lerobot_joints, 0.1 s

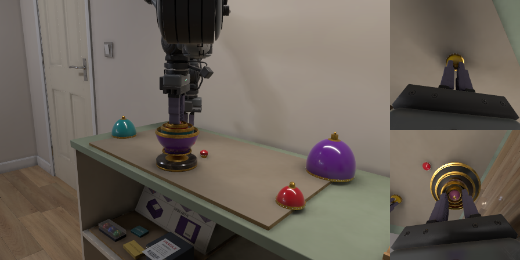R joints -9 12 -50 104 -45 -89 -33, 179 5 148, 0 0 -100, -77 -64 0, 32. L joints 59 26 -125 78 -37 -18 12, 357 202 43, 0 0 -100, 77 -64 0, 11. Torso joints 787. Base. Camera -273 -695 335, 57 78 -26, 81 -59 2
{"right_j1.pos": -8.5, "right_j2.pos": 11.9, "right_j3.pos": -50.2, "right_j4.pos": 103.7, "right_j5.pos": -45.3, "right_j6.pos": -88.7, "right_j7.pos": -33.5, "right_grip.pos": 34, "left_j1.pos": 59.2, "left_j2.pos": 26.3, "left_j3.pos": -125.3, "left_j4.pos": 77.6, "left_j5.pos": -36.8, "left_j6.pos": -17.5, "left_j7.pos": 11.7, "left_grip.pos": 12, "t1.pos": 786.5, "forward.pos": 0.0, "left.pos": 0.0, "turn_left.pos": 0.0}

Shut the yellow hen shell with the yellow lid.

{"right_j1.pos": -10.0, "right_j2.pos": 11.3, "right_j3.pos": -48.4, "right_j4.pos": 105.2, "right_j5.pos": -46.0, "right_j6.pos": -90.1, "right_j7.pos": -34.6, "right_grip.pos": 34, "left_j1.pos": 59.8, "left_j2.pos": 26.8, "left_j3.pos": -125.0, "left_j4.pos": 79.3, "left_j5.pos": -37.5, "left_j6.pos": -18.3, "left_j7.pos": 12.4, "left_grip.pos": 9, "t1.pos": 786.7, "forward.pos": 0.0, "left.pos": -0.1, "turn_left.pos": 0.0}
